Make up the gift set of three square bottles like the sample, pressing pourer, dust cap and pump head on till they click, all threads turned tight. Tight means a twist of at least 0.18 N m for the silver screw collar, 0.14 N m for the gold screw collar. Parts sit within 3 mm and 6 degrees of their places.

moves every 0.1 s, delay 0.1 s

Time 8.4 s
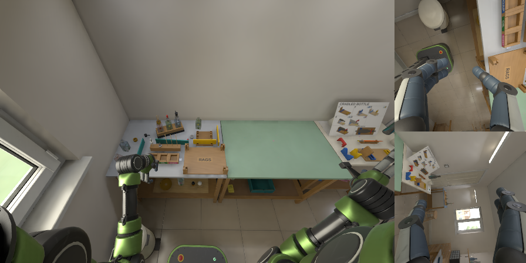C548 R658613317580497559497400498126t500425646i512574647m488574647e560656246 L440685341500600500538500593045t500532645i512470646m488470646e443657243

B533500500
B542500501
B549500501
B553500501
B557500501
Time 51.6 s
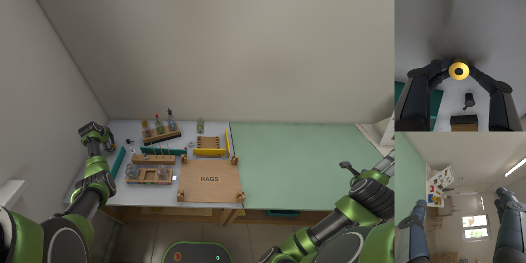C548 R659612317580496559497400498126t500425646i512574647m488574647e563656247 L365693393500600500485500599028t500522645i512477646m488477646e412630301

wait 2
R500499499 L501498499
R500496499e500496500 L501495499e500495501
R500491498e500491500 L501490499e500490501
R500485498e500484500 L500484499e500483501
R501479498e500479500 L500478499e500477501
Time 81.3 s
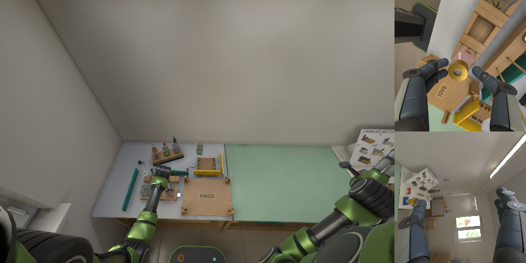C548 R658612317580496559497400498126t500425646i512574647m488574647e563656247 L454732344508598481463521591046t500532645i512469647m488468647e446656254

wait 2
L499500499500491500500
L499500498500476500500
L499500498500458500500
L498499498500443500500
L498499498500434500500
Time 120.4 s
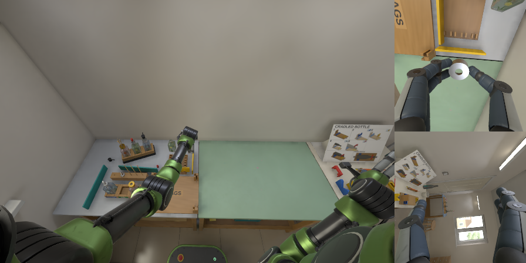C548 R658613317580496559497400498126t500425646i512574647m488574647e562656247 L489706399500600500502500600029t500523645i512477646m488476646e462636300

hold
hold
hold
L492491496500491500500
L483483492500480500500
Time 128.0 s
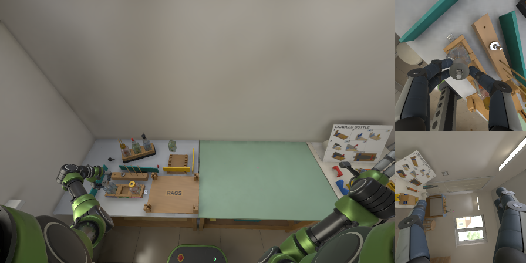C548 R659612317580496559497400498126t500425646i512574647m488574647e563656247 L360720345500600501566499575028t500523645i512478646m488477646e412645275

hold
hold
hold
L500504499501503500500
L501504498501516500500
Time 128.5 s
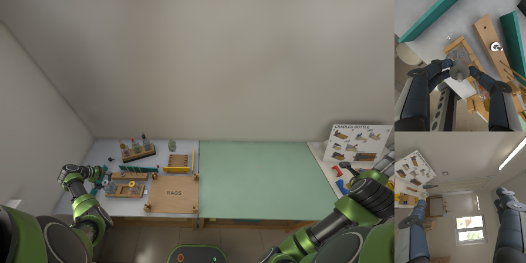C548 R658612318580496559497400498126t500425646i512574647m488574647e562656247 L360720346500600501566499575028t500523645i512478646m488477646e411645276

L501503498500532500500
L501503498500549500500
L500501499500559499500t500492498i500507498m500506499
L501501498500560499500t500491497i500508497m500507498
L501500497500553499500
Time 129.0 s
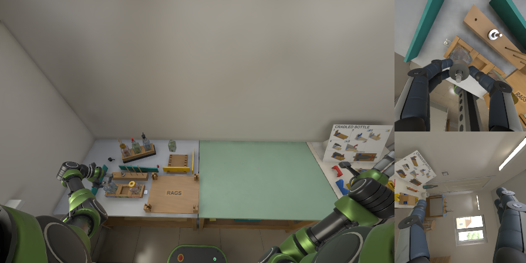C548 R658612318580496559497400498126t500425646i512574647m488574647e563656247 L360721345499600502587500549028t500523645i512478646m488477646e405639282

L502500498500537499500t500490497
hold
L501500498
hold
hold
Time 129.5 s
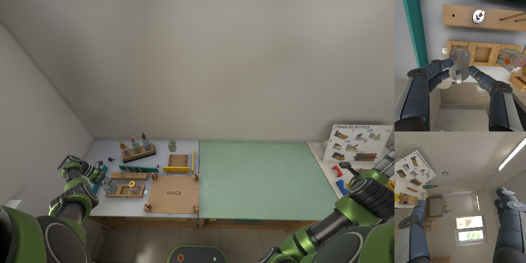C548 R659612317580496559497400498126t500425646i512574647m488574647e563656247 L360721345502600502600499495028t500523645i512478646m488477645e399631290

hold
Lt500493498i500506498m500506499
Lt500498500i500502500m500502500
Lt500501500i500499500m500499500
Lt500502500i500498500m500498500
Lt500503500i500497500m500497500
Lt500504500i500496500m500496500
Lt500506500i500493500m500495500
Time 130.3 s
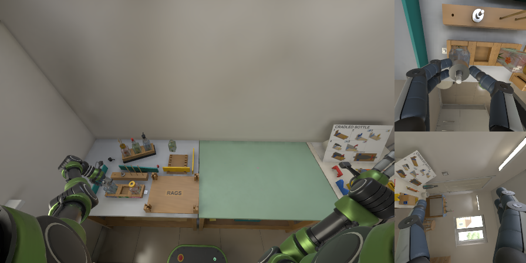C548 R659612317580496559497400498126t500425646i512574647m488574647e563656247 L361722345502600502600499494033t500525645i512476646m488474646e399631290

Lt500505500i500495500
Lm500498501
hold
Lt500501500i500499500
hold
L501498499500497501500
L501498499499484503500
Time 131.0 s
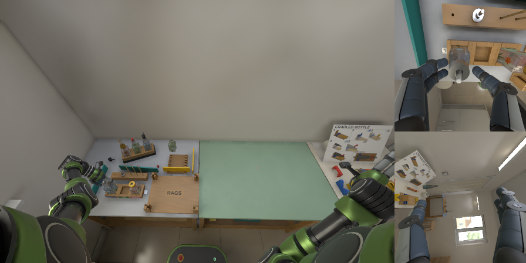C548 R659612317580496559497400498126t500425646i512574647m488574647e563656247 L361722345502600502600499494045t500532645i512469646m488469647e399631290

L501498500499467505500
L501498500498448507500
L501498500497435507500
L502497500496428505500
L501497500497425503500
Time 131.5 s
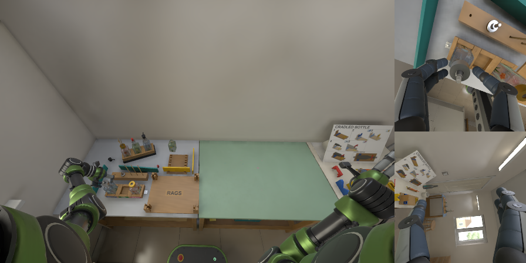C548 R659612317580496559497400498126t500425646i512574647m488574647e563656247 L360721345495600498592506538045t500532645i512469646m488469647e407640282

L501498500498424501500
L500499500499426501500
L500499501500433500500
L500499501501444500500
L500498500501463500500
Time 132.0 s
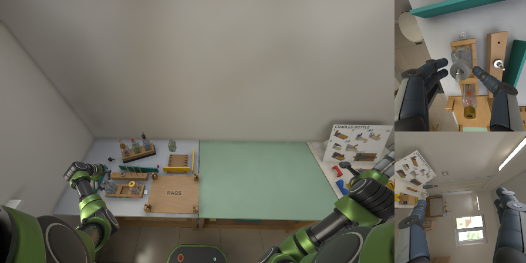C548 R659612317580496559497400498126t500425646i512574647m488574647e563656247 L360721345499599489519511598045t500532645i512469646m488469647e417648274

L501498500501480501500
hold
hold
L500500499500499500500
hold
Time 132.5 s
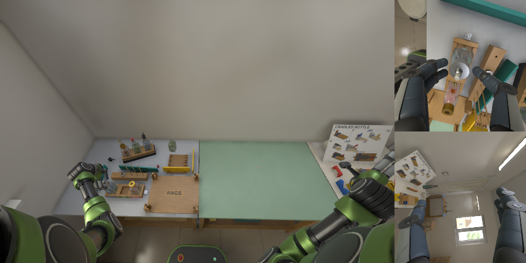C548 R659612317580496559497400498126t500425646i512574647m488574647e563656247 L360721345502599490487510599045t500532645i512469646m488470647e420649272

hold
Lt500496500i500504500m500505500
Lt500495500i500505500
Lm500505500
Lt500495500i500505500m500505500
Lt500495500i500505500m500505500
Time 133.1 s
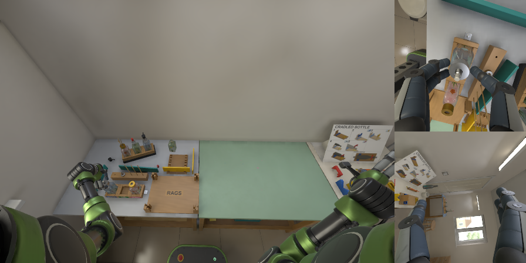C548 R659612317580496559497400498126t500425646i512574647m488574647e563656247 L360721345502599490486510598036t500527645i512474646m488475647e420649272

Li500505500m500505500
Li500505500m500501500
Lt500497499i500502499m500503499
Lt500490497i500506498m500508497
Lt500484495i500510497m500512496
L500499499500502500500t500485495i500510497
L501499499500514500500i500511497m500512496
L501499499500530500500m500513496
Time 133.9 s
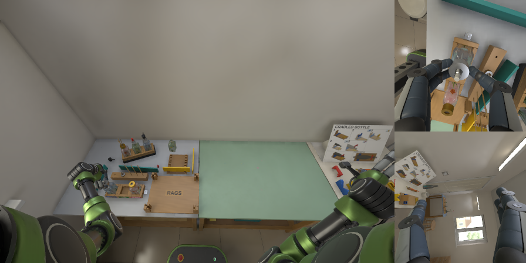C548 R659612317580496559497400498126t500425646i512574647m488574647e563656247 L360721345502599490486510599027t500522645i512478646m488478646e420649272

L502499499500547500500t500486495i500512496
L502499499500560500500
L502499498501567500500
L501499498501571500500
L501499498501572499500
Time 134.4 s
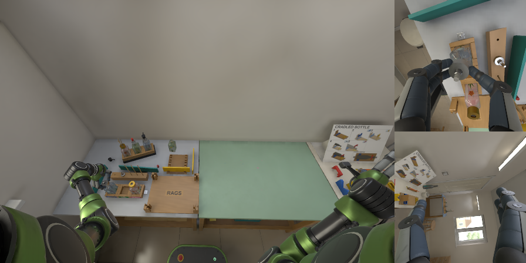C548 R659612317580496559497400498126t500425646i512574647m488574647e563656247 L360721345495599490543511590027t500522645i512478646m488478646e415646275

L501499498500572499500t500484494i500513496m500514495
L501499498500572499500
L502499498500572499500
L501499498500572499500m500514496
L501499498500572500500
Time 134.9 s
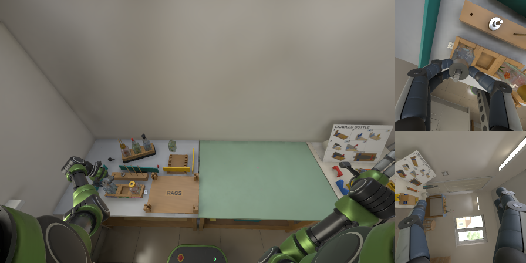C548 R659612317580496559497400498126t500425646i512574647m488574647e563656247 L360721345489599497596511525027t500522645i512478646m488478646e407639284

L501499498500573500500
L501499498500573500500
L500499498499573500500
L500499498499572500500
L500499498499572500500
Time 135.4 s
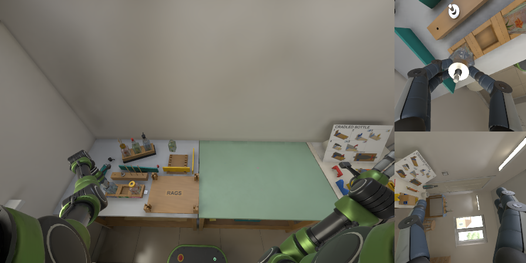C548 R659612317580496559497400498126t500425646i512574647m488574647e563656247 L360721344492599509568512428027t500522644i512478646m488478647e406634291

L500499499499572500500
L500499498499572500500
L499499499499573501500
L499499499500573501500
L499499499500572501500
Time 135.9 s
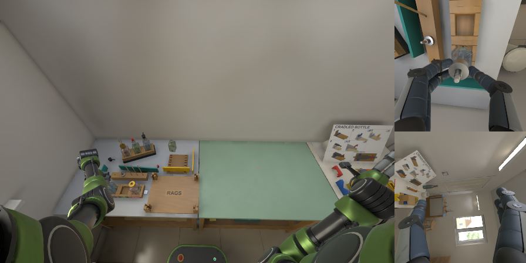C548 R659612317580496559497400498126t500425646i512574647m488574647e563656247 L360721344503599511480511403027t500522644i512478646m488478647e412638289

L500499499500571501500
L500499499500567501500
L500499499500560501500
L500499499500550501500
L500499499500533501500
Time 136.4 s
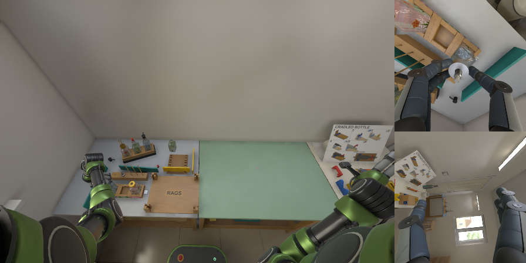C548 R659612317580496559497400498126t500425646i512574647m488574647e563656247 L360722345510599506414512451027t500522644i512478646m488478647e419645281

L500499499500518501500
hold
hold
L500499499500501500500
hold
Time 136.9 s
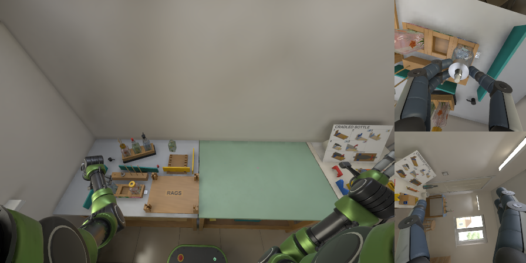C548 R659612317580496559497400498126t500425646i512574647m488574647e563656247 L360722345510599502402511485027t500522644i512478646m488478647e421647278

hold
Lt500489497i500510497m500511497
Lt500496499i500504499m500504499
Lt500501500i500499500m500499500
Lt500502500i500498500m500498500
Lt500502500i500497500m500497500
Lt500503500i500496500m500496500
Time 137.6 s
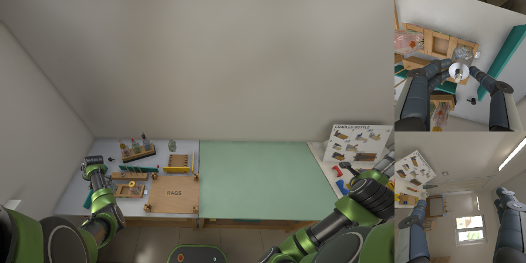C548 R659612317580496559497400498126t500425646i512574647m488574647e563656247 L359722345510599502402511486031t500524645i512477646m488477647e421647278

Lt500507500i500494500m500493500
Li500495500
Li500496500
hold
hold
hold
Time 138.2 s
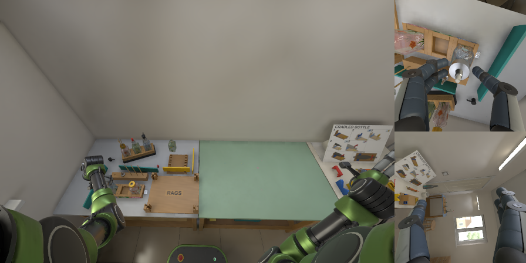C548 R659612317580496559497400498126t500425646i512574647m488574647e563656247 L359722345510599502402511486046t500532645i512469646m488469647e421647278

L500498499500497500500
L501499498500483500500
L501499498500466500500
L501500498500447500500
L501499498500434500500
L501499498500427500500
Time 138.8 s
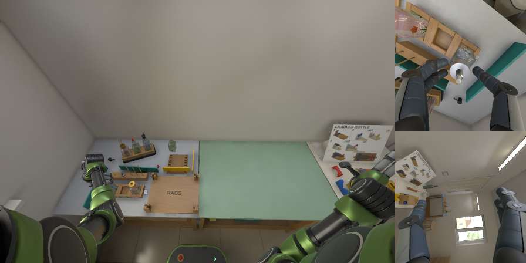C548 R659612317580496559497400498126t500425646i512574647m488574647e563656247 L360722345510599505409511459046t500532645i512469646m488469647e420646281

L501498498499424500500
L500498497499423500500
L501498497499423500500
L501498497499422499500
L502498498499422499500
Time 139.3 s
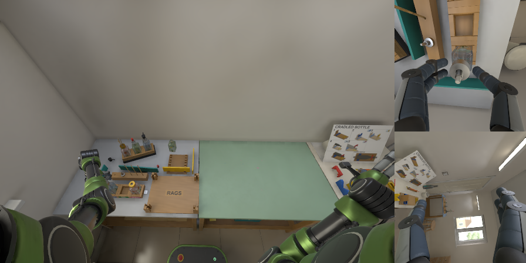C548 R659612317580496559497400498126t500425646i512574647m488574647e563656247 L360722344500599512496512401046t500532645i512469646m488469647e412638289

L501498499499422499500
L502499499499423499500
L502499499499423499500
L502499499500422499500
L502498499500422499500
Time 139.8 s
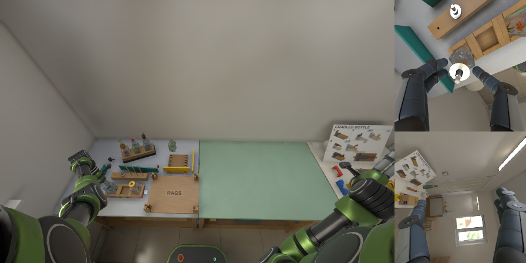C548 R659612317580496559497400498126t500425646i512574647m488574647e563656247 L360722345490599506583511446046t500532645i512469646m488469647e405634291

L502498500500422499500
L501498500500422499500
L501499500501422499500
L501499500501422499500
L501499500501422499500
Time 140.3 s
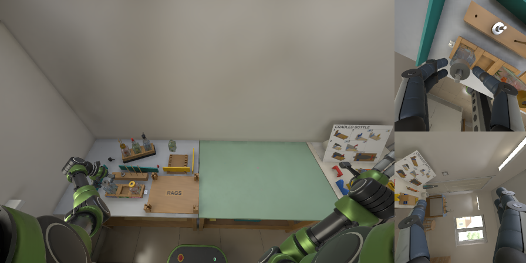C548 R659612317580496559497400498126t500425646i512574647m488574647e563656247 L360722345489599496593512535046t500532645i512469646m488469647e408641282

L500499500501423499500
L500499500501425499500
L500499500501433500500
L500499500502444500500
L500498500502462501500
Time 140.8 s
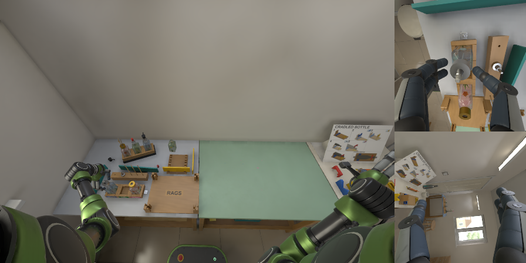C548 R659612317580496559497400498126t500425646i512574647m488574647e563656247 L360722345499599489511511599046t500532645i512469646m488469647e417647274

hold
L501499500
hold
hold
hold
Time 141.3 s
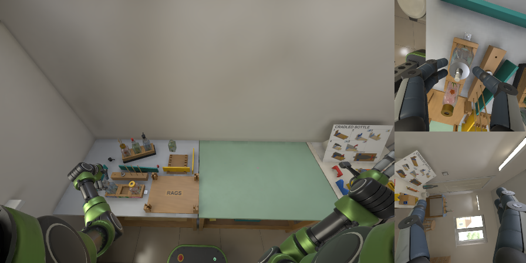C548 R659612317580496559497400498126t500425646i512574647m488574647e563656247 L360721345501600490486510599046t500532645i512469646m488469647e420649272

Lt500497500i500504500m500505500
Lt500496500i500505500
Lt500496500i500505500m500506500
Lt500496500i500505500m500506500
Lt500496500i500505500m500506500
Lt500496500i500505500m500506500
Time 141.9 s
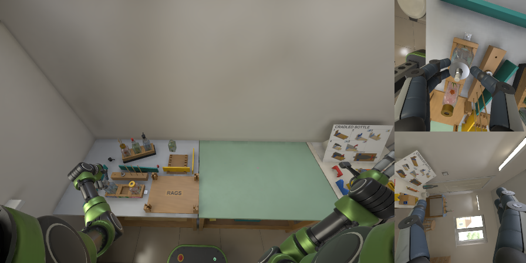C548 R659612317580496559497400498126t500425646i512574647m488574647e563656247 L360721345501600490486510599034t500527645i512475646m488476647e420649272

Lt500496500i500505500m500501499
Lt500500501i500501500m500502499
Lt500494498i500504498m500506498
Lt500488496i500509497m500511497
L500500499500502499500
L501499499500514499500m500511497
L501499499500529500500i500509498
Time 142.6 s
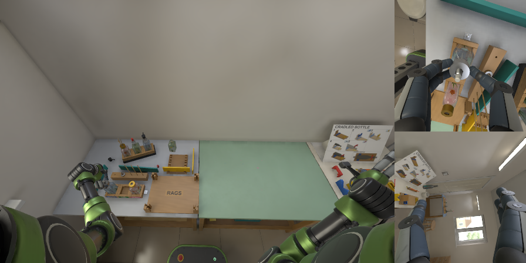C548 R659612317580496559497400498126t500425646i512574647m488574647e563656247 L360721345502600490487510599028t500523645i512478646m488479646e420649272

L502499499500547500500m500510497
L502499499500560500500
L502499499500567499500
L502499499500571499500
L502499498501572499500
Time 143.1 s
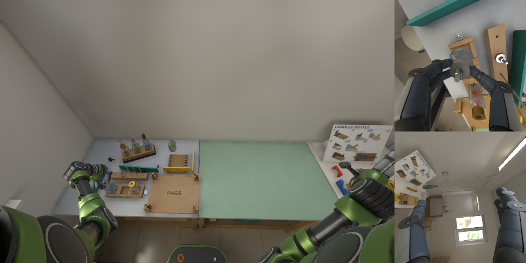C548 R659612317580496559497400498126t500425646i512574647m488574647e563656247 L360722345495599490551511585027t500523645i512479646m488479646e415646275

L502499498501572499500
L502499498500572498500
L502499498500572498500
L502499498500573498500
L501499497500572499500
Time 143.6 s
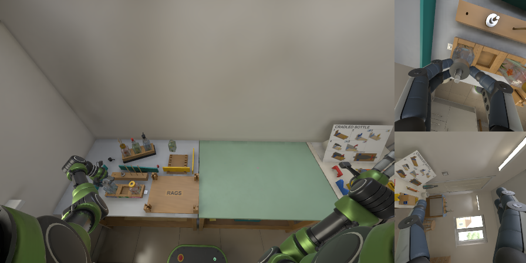C548 R659612317580496559497400498126t500425646i512574647m488574647e563656247 L360722345490599499599510506027t500523645i512479646m488479646e407639284

L501499497500572499500
L501499497499572499500
L501499497499572499500
L501499498499573499500
L500499498499573499500i500509497
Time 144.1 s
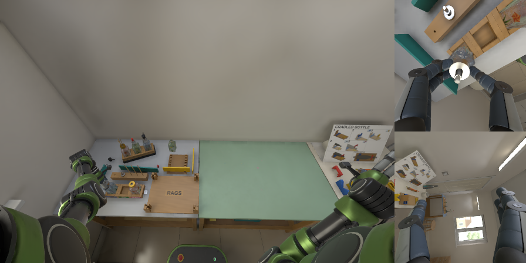C548 R659612317580496559497400498126t500425646i512574647m488574647e563656247 L360722344493600507569510428027t500523645i512479646m488479646e405633292

L500499498499573500500
L499499498500572500500t500488496i500510497m500511497
L500499498500572500500t500486495i500511496m500512496
L499499498500572500500t500484495i500513496m500514496
L499499499499572500500
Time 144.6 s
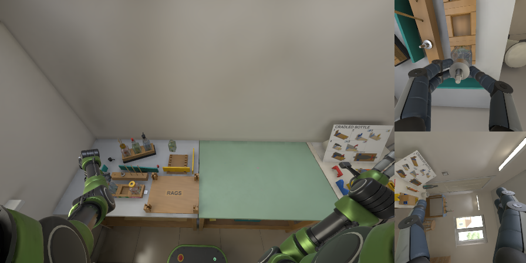C548 R659612317580496559497400498126t500425646i512574647m488574647e563656247 L360722344504599510471510405027t500523645i512479646m488479646e411638290

L499499499500571501500
L499499499500568501500
L499499499500560501500
L499499500500550501500
L500499500501534501500
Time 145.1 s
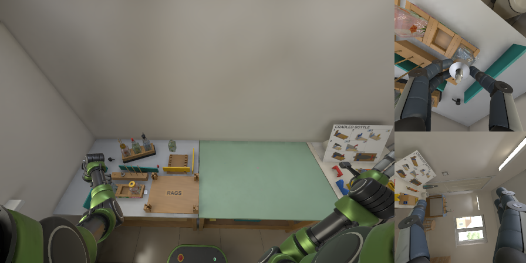C548 R659612317580496559497400498126t500425646i512574647m488574647e563656247 L360722344510599503410510457027t500523645i512479646m488479647e419645281

L500499500501519500500
L500499499t500490497i500509497m500509497
hold
hold
hold
Lt500492498i500507498m500507498
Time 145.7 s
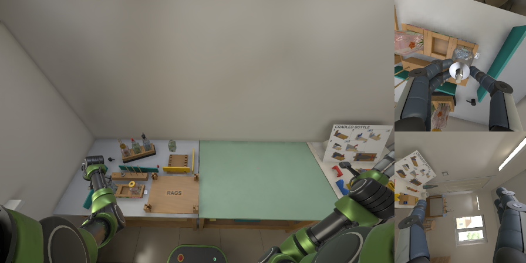C548 R659612317580496559497400498126t500425646i512574647m488574647e563656247 L359722344510599501402510486027t500523645i512479646m488479647e421647278

Lt500497499i500502499m500503499
Lt500501500i500499500m500499500
Lt500502500i500498500m500498500
Lt500503500i500497500m500497500
Lt500504500i500496500m500496500
Lt500506500i500493500m500491500
Lm500493500
Lm500496500
